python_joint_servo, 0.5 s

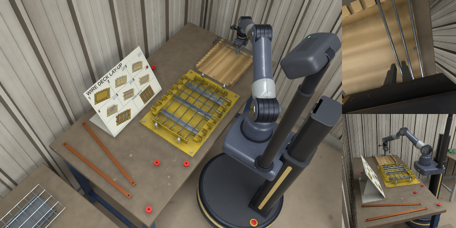R joints 53 68 45 0 67 -53, 441 -495 891, 0 0 -100, 0 -100 0, 16. Torso joints 551. Base. Camera -86 917 2220, 35 -46 -81, -80 -60 0
arm.servo_j([0.917, 1.179, 0.787, 0.003, 1.176, -0.922])
arm.gripper.move(0.016)
torso.move(0.551)
base.move(0.000, 0.000, 0.000)

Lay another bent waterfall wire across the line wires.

arm.gripper.move(0.000)
